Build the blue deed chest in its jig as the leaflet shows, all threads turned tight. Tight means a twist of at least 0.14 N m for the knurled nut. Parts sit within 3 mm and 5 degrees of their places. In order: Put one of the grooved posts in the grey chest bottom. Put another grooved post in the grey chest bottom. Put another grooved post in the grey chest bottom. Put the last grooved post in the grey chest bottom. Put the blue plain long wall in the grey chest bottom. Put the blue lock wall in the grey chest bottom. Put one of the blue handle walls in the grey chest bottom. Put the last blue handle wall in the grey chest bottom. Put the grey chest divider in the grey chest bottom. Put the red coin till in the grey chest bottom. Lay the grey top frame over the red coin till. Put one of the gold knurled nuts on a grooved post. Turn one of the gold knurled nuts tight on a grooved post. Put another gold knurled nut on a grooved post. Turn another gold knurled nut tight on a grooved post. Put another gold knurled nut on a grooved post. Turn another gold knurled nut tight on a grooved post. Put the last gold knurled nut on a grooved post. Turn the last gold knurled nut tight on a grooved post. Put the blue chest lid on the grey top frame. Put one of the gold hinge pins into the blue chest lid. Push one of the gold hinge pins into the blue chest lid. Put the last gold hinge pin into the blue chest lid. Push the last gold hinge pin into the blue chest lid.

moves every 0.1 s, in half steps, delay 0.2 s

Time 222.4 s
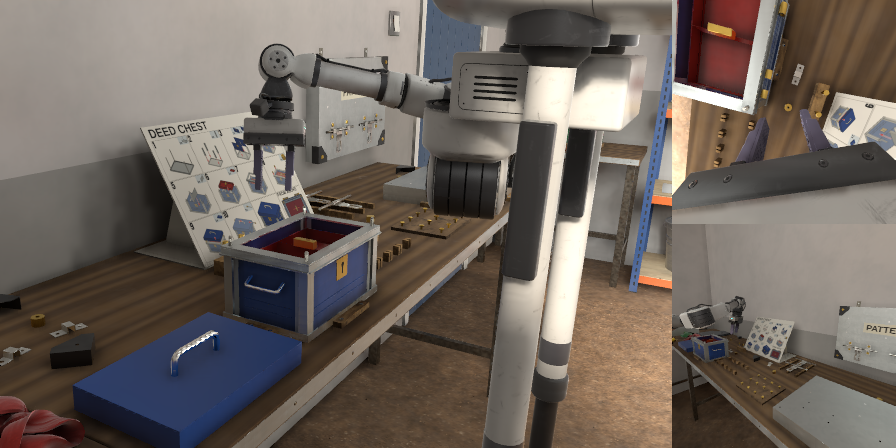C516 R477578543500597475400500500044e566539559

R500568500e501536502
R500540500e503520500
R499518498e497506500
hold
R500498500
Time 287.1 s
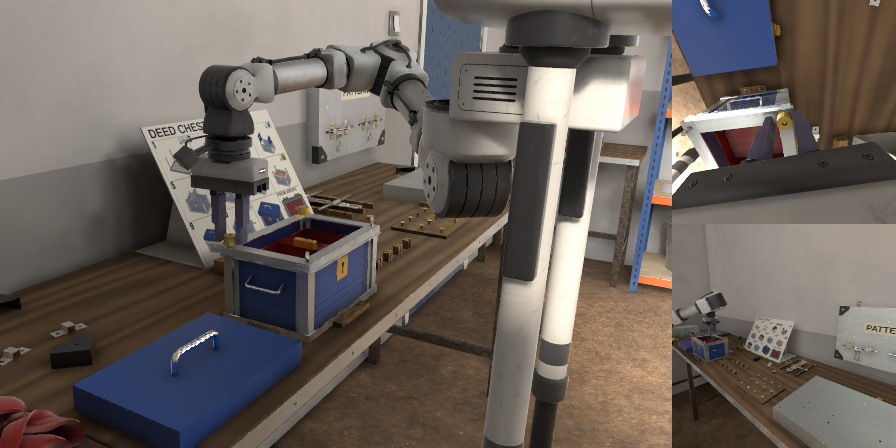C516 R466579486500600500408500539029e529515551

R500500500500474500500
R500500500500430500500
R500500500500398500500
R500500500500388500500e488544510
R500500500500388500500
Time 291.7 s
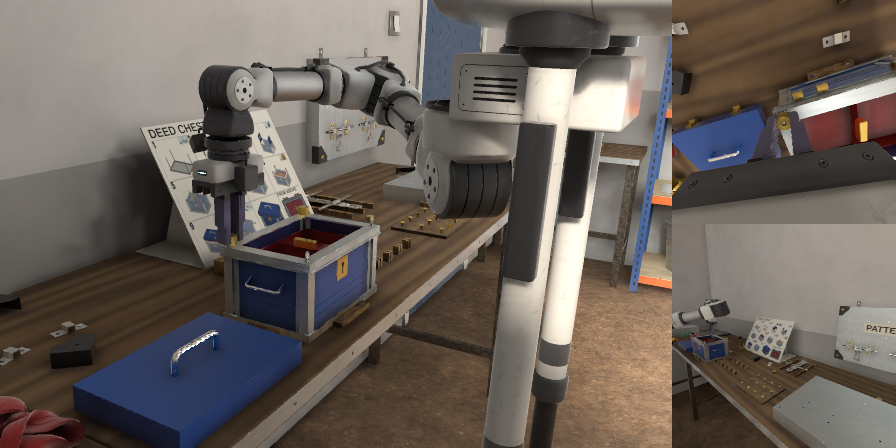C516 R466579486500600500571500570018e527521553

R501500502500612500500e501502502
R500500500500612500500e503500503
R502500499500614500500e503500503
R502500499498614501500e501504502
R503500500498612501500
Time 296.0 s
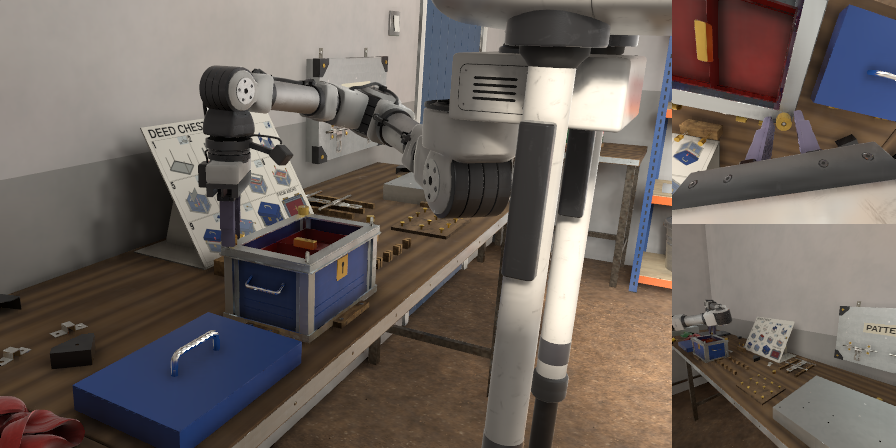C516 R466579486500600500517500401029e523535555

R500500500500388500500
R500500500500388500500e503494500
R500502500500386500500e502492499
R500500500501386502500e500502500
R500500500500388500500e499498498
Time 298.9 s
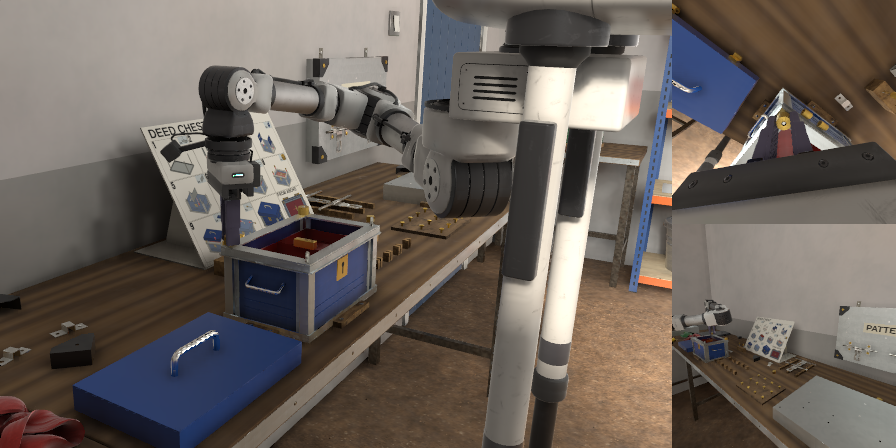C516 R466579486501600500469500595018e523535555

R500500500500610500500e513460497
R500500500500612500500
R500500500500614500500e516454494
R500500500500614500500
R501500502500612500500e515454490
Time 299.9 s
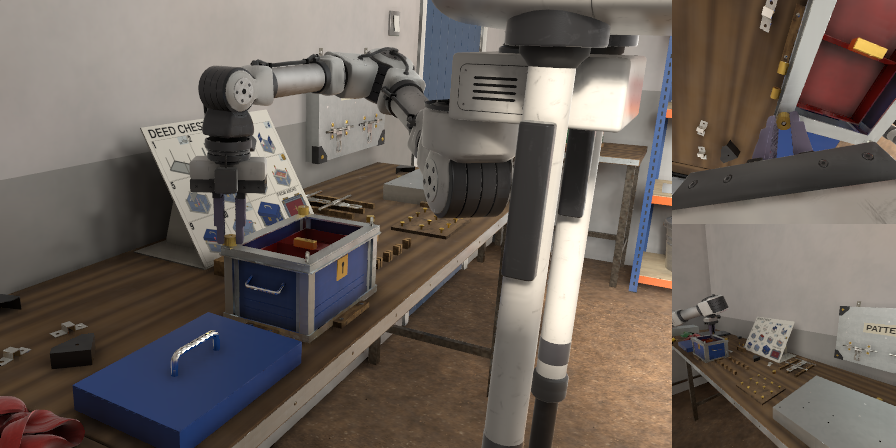C516 R466579486500600500598500483018e528519552

R501500502500612500500
R501500502498612501500e500508503
R501500502498612501500
R501500502499612498500e501508504
R503500500499614498500e500504500
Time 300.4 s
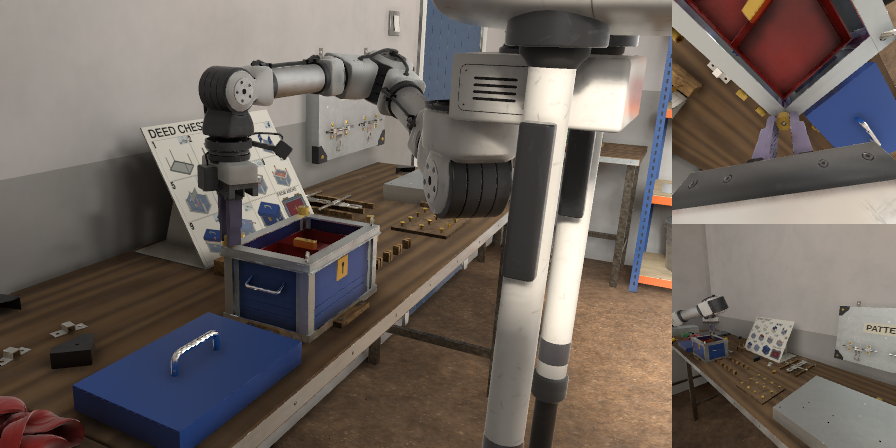C516 R465579486500600500533500406018e528519552

R503500500499614498500e496512501
R503500500500612500500
R503500500500612500500e503496500
R503500500499612498500e501502502
R502500499497612500500e501504502
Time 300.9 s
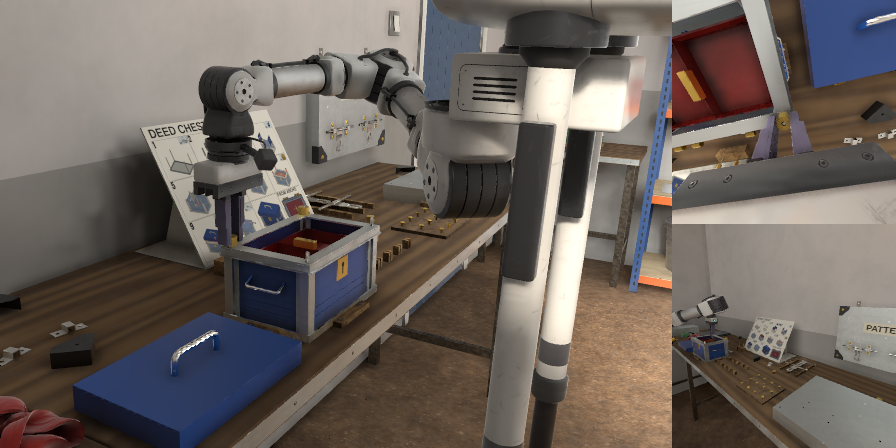C516 R465579486500600500434500425018e528519552

R502500499500612500500e500504503
R502500499500612500500
R502500499500612500500
R502500499500588500500e511462488
R500500500498544501500
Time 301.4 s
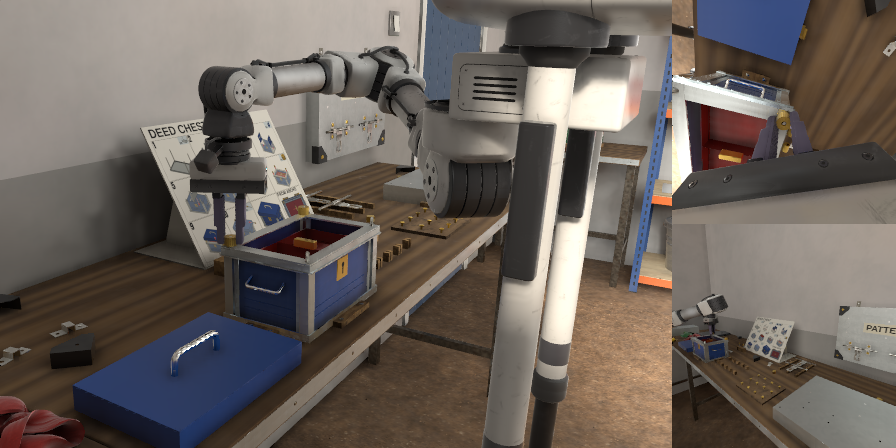C516 R466579486500600500402500520018e529516551

hold
R500500500500500500500
hold
R502500499500500500511
hold
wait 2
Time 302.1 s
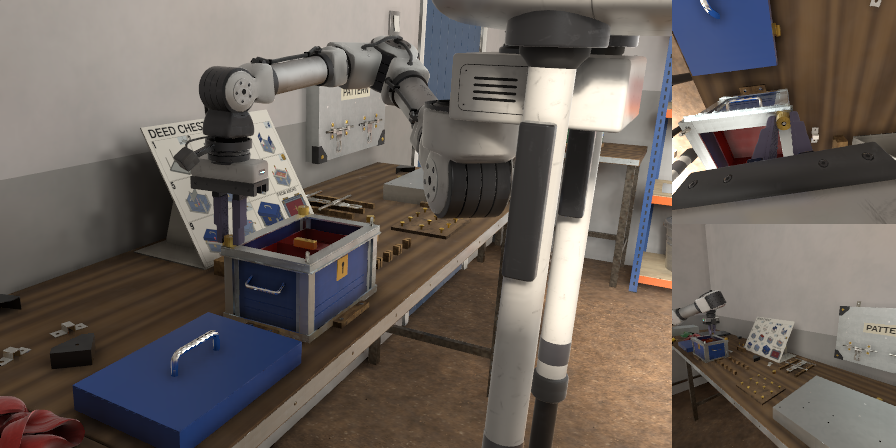C516 R466579486500600500408500539018e530513550

hold
hold
R498500501500474500500
R498500501500430500500
R500502500500398500500e492542515
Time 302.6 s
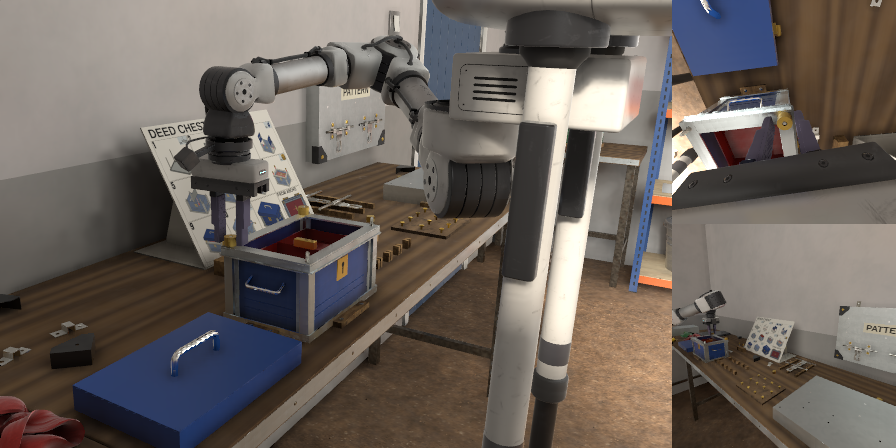C516 R466579486500600500405500532029e529514551

R500502500500388500500
R500500500500388500500
R500500500500388500500e485544507
R500500500501388502500
R500500500501388502500
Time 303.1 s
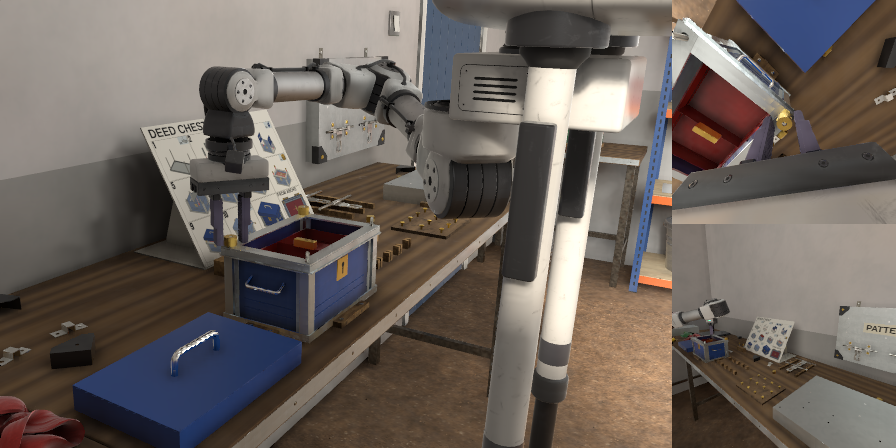C516 R466579486500600499423500437029e526527554

R500500500502388499500e488534505
R500500500502386499500
R500500500500386500500e496514501
R500500500500388500500e500500500
R500500500501388502500e497508500
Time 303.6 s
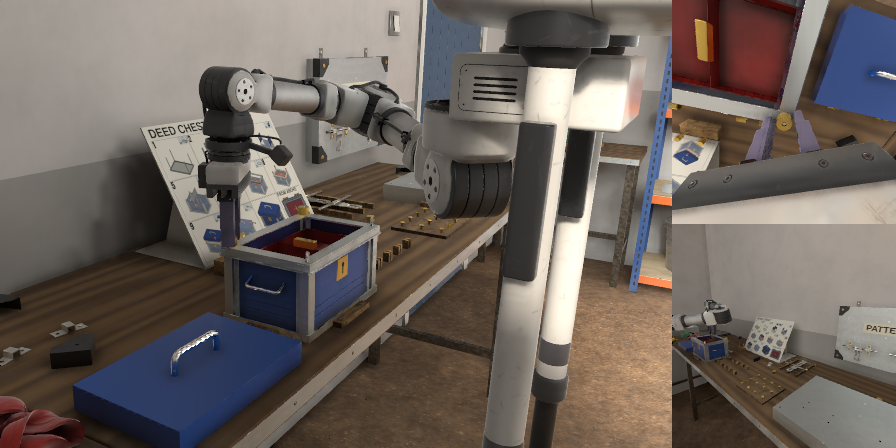C516 R466579486501600499518499402029e523535555

R500500500501388502500e502494499
R500500500500388500500e499498498
R500500500500388500500e494512500
R500502500500386500500e500500500
R500500500501386502500e500500500
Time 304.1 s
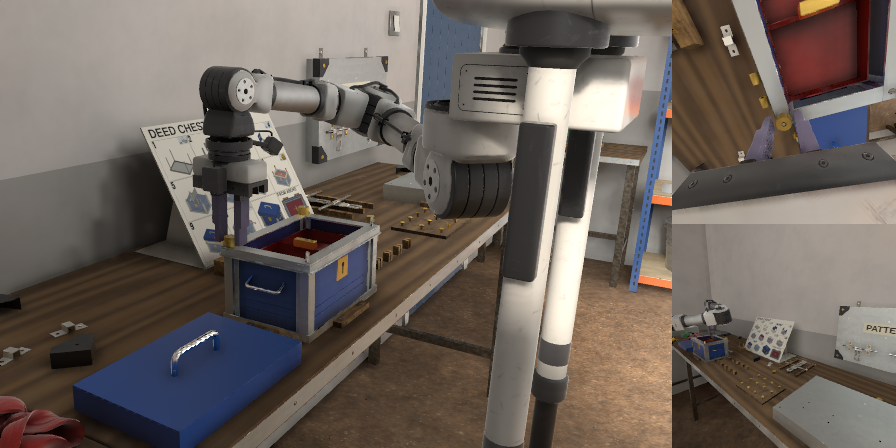C516 R466579486500600499594499466029e523537555

R500498500501388502500e499498498
R500500500500388500500e502492499
R500500500500388500500
R500500500501386502500e503494500
R500500500501386502500e502492499
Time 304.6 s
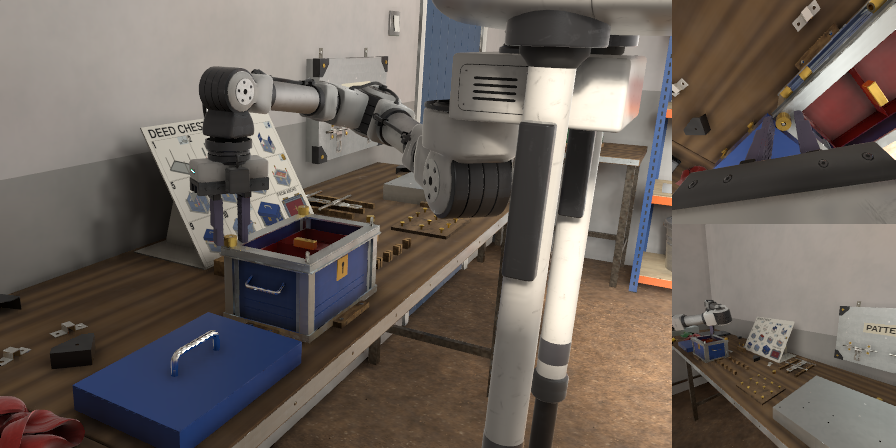C516 R466579486501600499576500566029e523537555

R500500500500388500500e500500500
R500502500500388500500e499500498
R500500500500388500500e497506500
R500500500500412500500
R500500500500458500500
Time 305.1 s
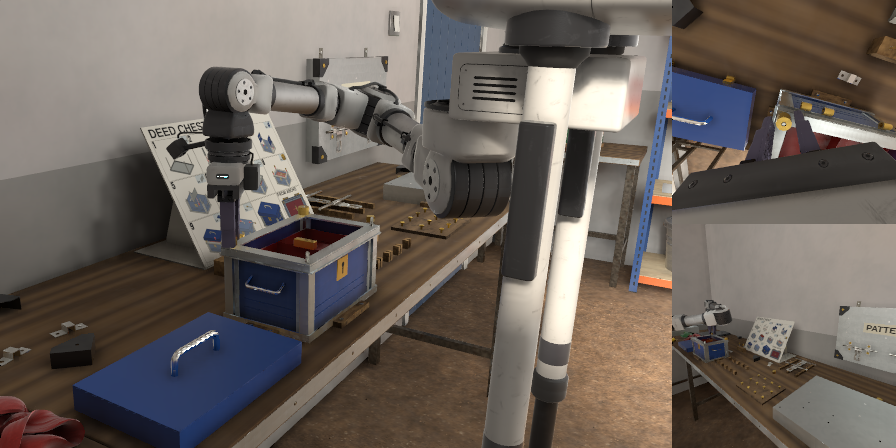C516 R466579486501600499480501598029e523536555

hold
hold
R500500500500500500500
hold
hold
R500500500500500500471
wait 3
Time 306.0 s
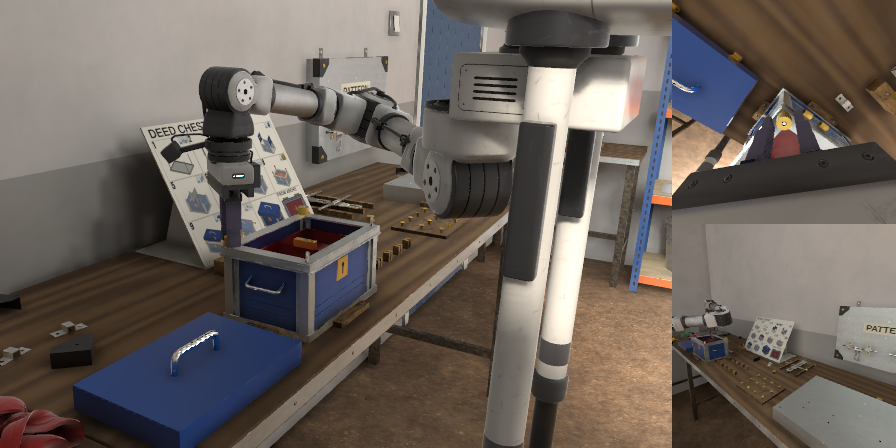C516 R466579486501600500462501592029e522538555

hold
hold
R500500500500526500500
R500500500500570500500e511472501
R500500500500600500500
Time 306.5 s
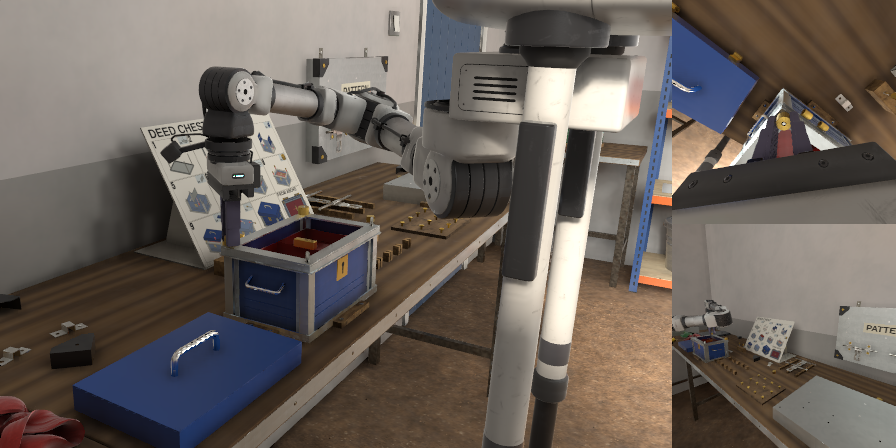C516 R466579486501600500469501595018e523538555

R500500500500610500500e513458497
R500500500500612500500
R500500500500612500500e513456494
R500500500500612500500
R500500500500614500500e513456491
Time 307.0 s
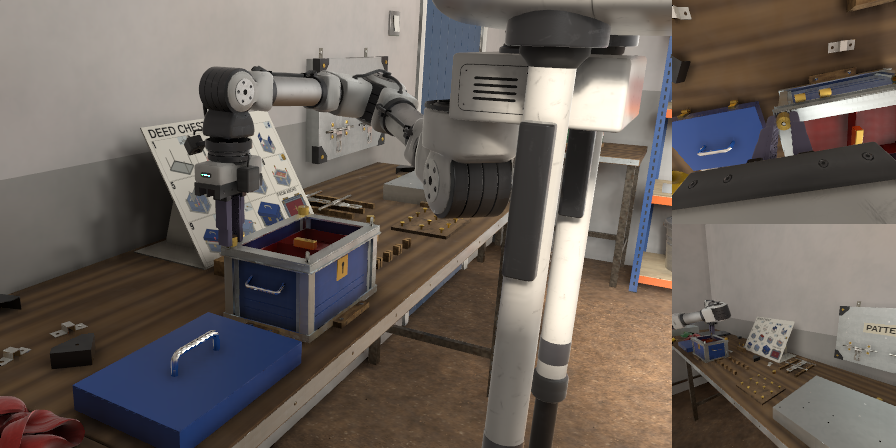C516 R466579486500600500563500578018e526527554

R501500502500614500500
R501500502500612500500e506484498
R501500502500612500500
R501500502500612500500e500506503
R501500502500612500500
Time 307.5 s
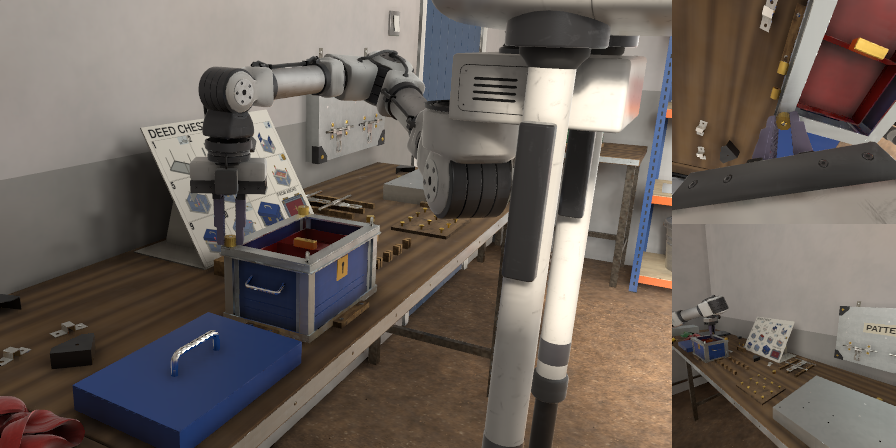C516 R466579486500600500599500483018e528519552

R501500502498612501500e503502500
R501500502498614501500e504496499
R501500502499612498500e500506503
R501500502499612498500e500502500
R501500502500612500500e500508503
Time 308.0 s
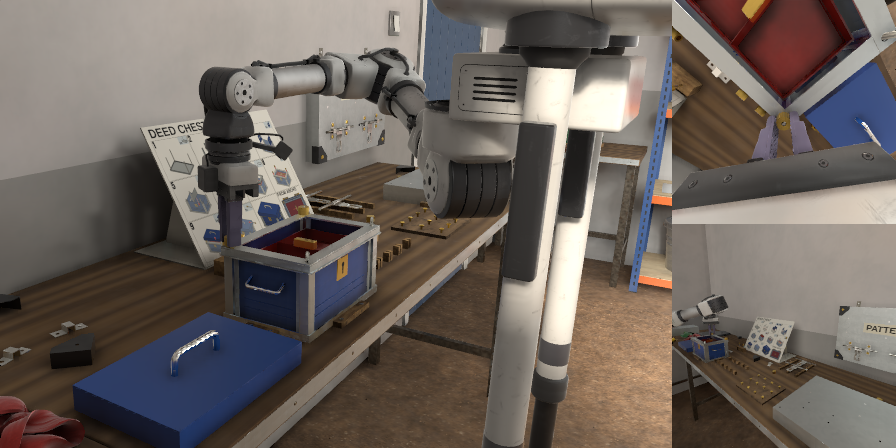C516 R465579486500600500534500406018e528519552

R503500500500614500500e501502502
R503500500500614500500e500506503
R503500500500612500500e501502502
R503500500498612501500e501506502
R502500499498612501500e503500500
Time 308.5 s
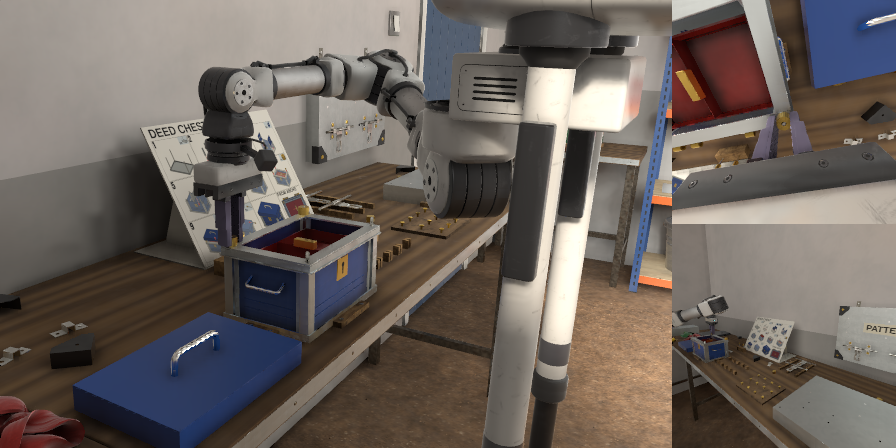C516 R465580486500600500435500424018e528520552

R502500499499612498500e503496500
R502500499497612500500e501502502
R502500499498612501500
R500500500500588500500
R500500500500542500500
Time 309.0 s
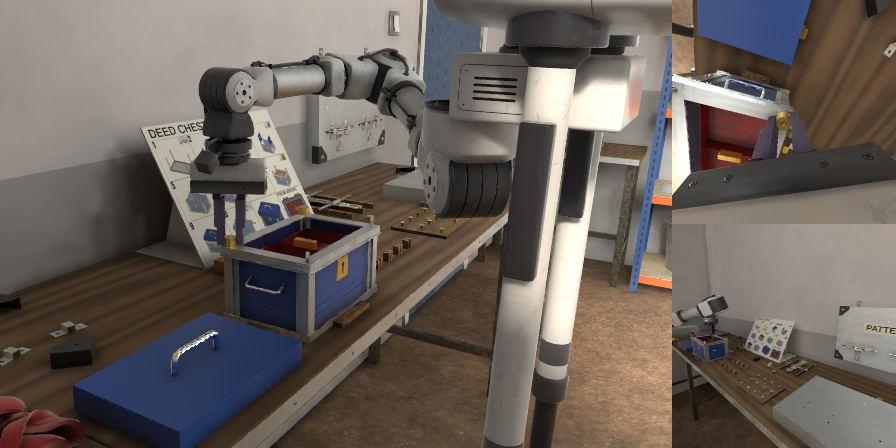C516 R466580486500600500402500519018e528518552

hold
hold
R500500500500500500511
hold
hold
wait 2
